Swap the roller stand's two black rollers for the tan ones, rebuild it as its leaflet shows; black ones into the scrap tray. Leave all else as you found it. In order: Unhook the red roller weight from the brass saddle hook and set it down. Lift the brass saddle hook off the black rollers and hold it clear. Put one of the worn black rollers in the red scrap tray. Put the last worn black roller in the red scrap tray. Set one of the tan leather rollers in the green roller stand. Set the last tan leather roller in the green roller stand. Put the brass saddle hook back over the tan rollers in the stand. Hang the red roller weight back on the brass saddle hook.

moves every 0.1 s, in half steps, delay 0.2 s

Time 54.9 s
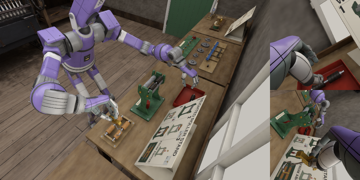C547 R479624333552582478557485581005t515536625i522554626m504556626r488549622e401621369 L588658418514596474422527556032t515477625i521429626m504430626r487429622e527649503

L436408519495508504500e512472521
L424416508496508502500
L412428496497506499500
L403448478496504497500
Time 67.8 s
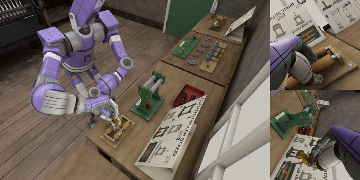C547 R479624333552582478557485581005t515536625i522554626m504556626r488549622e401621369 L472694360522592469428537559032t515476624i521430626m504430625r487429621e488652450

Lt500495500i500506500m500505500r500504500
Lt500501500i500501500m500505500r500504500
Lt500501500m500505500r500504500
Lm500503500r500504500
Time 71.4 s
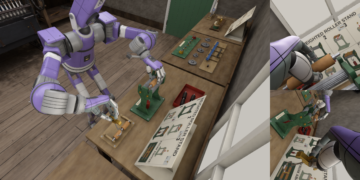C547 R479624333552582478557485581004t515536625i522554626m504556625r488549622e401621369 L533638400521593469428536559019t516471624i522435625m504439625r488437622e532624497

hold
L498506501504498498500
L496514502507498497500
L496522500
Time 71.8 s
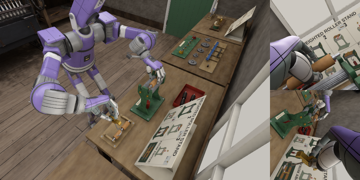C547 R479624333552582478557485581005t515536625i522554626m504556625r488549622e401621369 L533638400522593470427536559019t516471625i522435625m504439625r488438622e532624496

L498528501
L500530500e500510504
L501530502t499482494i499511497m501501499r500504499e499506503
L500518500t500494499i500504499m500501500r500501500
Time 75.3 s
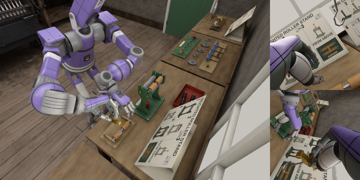C547 R479624333553582477557485581005t515536625i522554626m504556625r488549622e400621369 L489671361523593470427537558033t515477625i521429626m504430625r487429622e501638452

L471548472
L484526485
L496508495
hold
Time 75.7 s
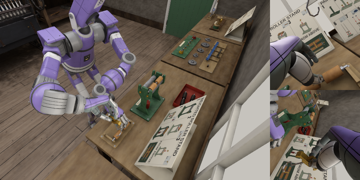C547 R479624333553582477557485581005t515536625i522554626m504556625r488549622e400621369 L482683353524592469427538557033t515477625i521429626m504430625r487429622e491643448

hold
L504514498
L505528496
L505536496500502500500
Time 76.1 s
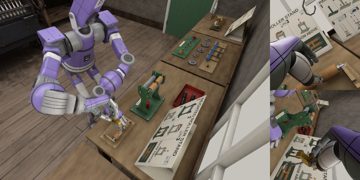C547 R479624333553582477557485581005t515536625i522554626m504556625r488549622e400621369 L482684353523592469427538557033t515477625i521429626m504430625r487429622e491643448

L507536497
L508534498
L505530497
L503518496
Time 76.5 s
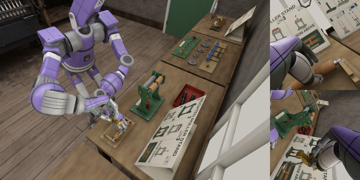C547 R479624333553582477557485581005t515536625i522554626m504556625r488549622e400621369 L483691352523592469428538558033t515477625i521429626m504430625r487429622e489647448

hold
hold
Lt500495500i500504500m500503500r500504500
Lt500493500i500506500m500505500r500506500
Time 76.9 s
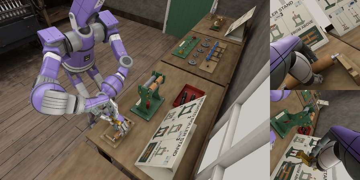C547 R479624333553582477557485581005t515536625i522554626m504556625r488549622e400621369 L483695351523592469428538558033t515477625i521429626m504430625r487429622e488648448

Lt500493500i500506500r500506500
Lt500494500i500506500m500505500r500506500
Lt500499499i500501499m500505500r500506500
Li500501499m500505500r500502499
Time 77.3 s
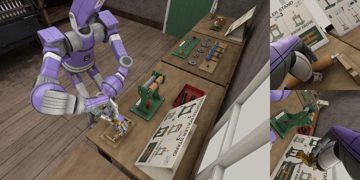C547 R479624333553582477557485581005t515536625i522554626m504556625r488549622e400621369 L483694351523592468428538558023t515472625i521433626m504435625r487435622e488648448

Lt500492498i500506499m500501500r500503499
Lt501482496i500510498m501501499r500503499
Lt502474492i499514496m501504497
Lt502473491i499515495m501506497r501504499
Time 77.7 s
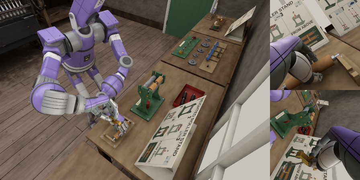C547 R479624333553582477557485581005t515536625i522554626m504556625r488549622e400621369 L484694351523592469428538558021t515472625i521435626m504436626r487437622e488648448

L500498500i499516495r501505498
L500486500
L500472500e512482497
L500454500e516474497
L499444503e517472499
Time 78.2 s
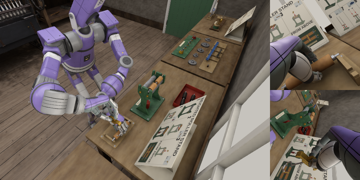C547 R479624333553582477557485581005t515536625i522554626m504556625r488549622e400621369 L483693351523592468428538558020t515470625i521435626m504437625r487437622e489647448

L503430505e521468501
L508420512e526464503
L515408522e538460511
L524404531501500502500e550444516
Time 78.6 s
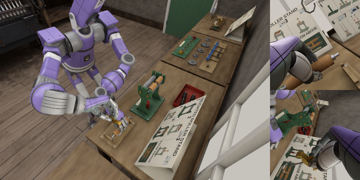C547 R479624333553582477557485581005t515536625i522554626m504556625r488549622e400621369 L484681352523592468428538558020t515471625i521435626m504437625r487437622e494640448

L527400538e553430519
L528398540504500503500e549432523
L528402540e540444523
L531402541e536450525
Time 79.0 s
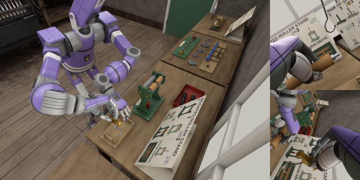C547 R479624333553582477557485581005t515536625i522554626m504556625r488549622e400621369 L489661359522592468428537558020t515471625i521435626m504437625r487438622e504628452

L534404548501500502500e541452534
L540412556e545456543
L546430564503500501500e547466551
L552442572e548474559
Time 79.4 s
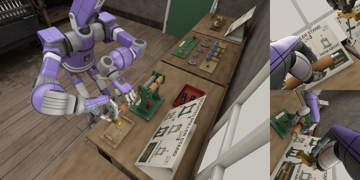C547 R479624333553582477557485581005t515536625i522554626m504556625r488549622e400621369 L495641368521593469427536559020t515471625i521435626m504437625r487438622e513618459

L558460581503500501500e552488571
L564478587e553496583
L564492587501500502500e550506591
L565498589e547512599
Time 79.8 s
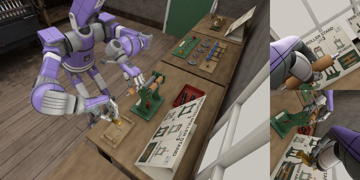C547 R479624333553582477557485581005t515536625i522554626m504556625r488549622e400621369 L506631384520593470427535559020t515471625i521435626m504437625r487438622e523615474

L560508584e538514597
L555514578e529514593
L537528553e518520569
L517542525e506522537
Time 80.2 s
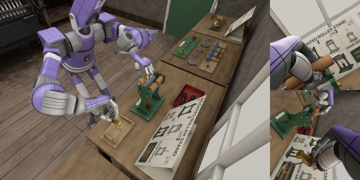C547 R479624333553582477557485581005t515536625i522554626m504556625r488549622e401622369 L520631402520593470427534559020t515471625i521435626m504437625r487438622e532618494

L504528505e501514511
L500512500
hold
hold
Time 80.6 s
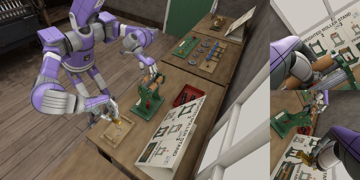C547 R479624332553582477557485581005t515536625i522554626m504556625r488549622e400622369 L523638407520593470427534559020t515471625i521435626m504437625r487438622e533622499

hold
hold
L497506499504502498500
L495514498505502496500
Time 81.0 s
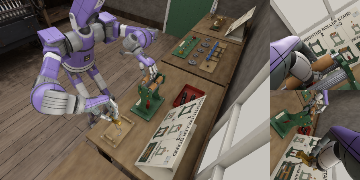C547 R479624333553582477557485581005t515536625i522554626m504556625r488549622e400621369 L523638407520593470427534559020t515471625i521435626m504437625r487438622e533621499

L496522497
L497528499502500499500
L501532502
L501532502t500480494i500511497m500504499r500502499
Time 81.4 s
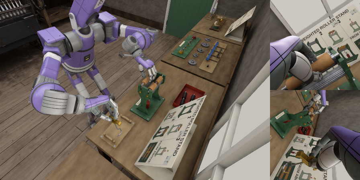C547 R479624333553582477557485581005t515536625i522554626m504556625r488549622e400621369 L522642406521594472428534560020t515471625i521435626m504437625r487438622e532623498

L500518500t500493498i500504499m500501499r500501500
Lt500501500i500499500m500499500r500499500
Lt500501500i500499500m500498500r500499500
Lt500501500i500498500m500498500r500498500
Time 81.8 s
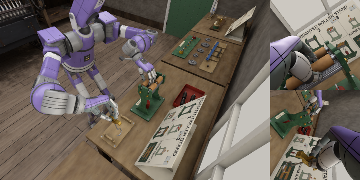C547 R479624333553582477557485581005t515536625i522554626m504556625r488549622e400621369 L523646407521594472428534561022t515472625i521434626m504436625r487437622e532626499

Lt500502500i500498500m500497500r500497500
Lt500505500i500496500m500496500r500494500
Lt500504499i500498499m500497500
Lt500501499r500497500
Li500501500
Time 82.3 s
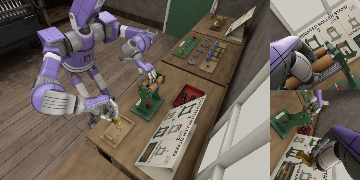C547 R479624333553582477557485581005t515536625i522554626m504556625r488549622e400621369 L522646407521594473428534561029t515476625i521431626m504433625r487432622e532626499

hold
hold
R510488522502500504500 L497478504t500503500i500497500m500496500r500497500
R522476547503502505500 L499454507e503472501
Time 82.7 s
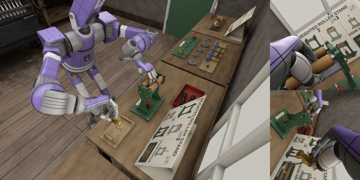C547 R479624333553582477557485581005t515536625i522554626m504556625r488549622e400621369 L522646407521594473428534561029t515476624i521431626m504432625r487430622e532626499

R534466570503502507500 L512444521496494500500t500508500i500492499m500491500r500492500e504470513
R539462581504502509500 L531450536490486503500t500509500i500491500m500491500r500491500e505478533
R545458589505502511500 L550460554484478503500e507492556
R545456589505502511500 L564470565479474503500e506502573
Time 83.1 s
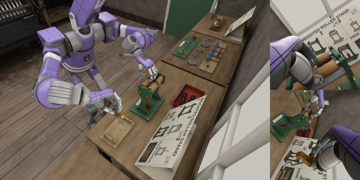C547 R484620343549585479559486580005t515535625i522553626m504556625r488549622e403621370 L524638409522593471426535558040t515481624i521426625m504425625r487425622e533621502

R544458592508502512500 L571478570477470502500e503506581
R543456590507502510500 L569480569478470504500e499500580
R547460589504502509500 L560494565478472504500
R550464587504502509500 L550510558477472507500
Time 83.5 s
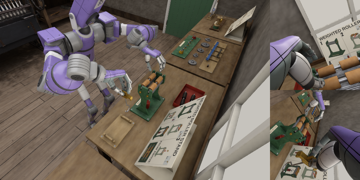C547 R493611362541589481561488578005t515535625i522553626m504556625r488549622e411615372 L537631422526589462416540537051t515486624i521420626m504420625r487420622e534621518

R555470587503500507500 L535530550477472509500
R560478584503500505500 L520550542477472511500
R567484583504500503500 L502574532477472511500
R571492579 L490592525477474513500
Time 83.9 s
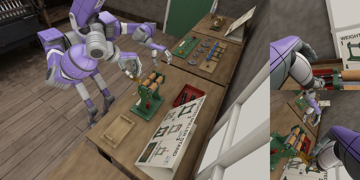C547 R504604380535592483563490577005t515535625i522554626m504556625r488549622e422609377 L547634434530583453409539512051t515486624i521420626m504420625r487420622e532625530

R575498577501500502500 L481604520478476515500e490542511
R574506571 L479606517476476516500e490544507
R562524561 L477606517476476516500e488548503
R549548547 L475608517476476516500e486554498
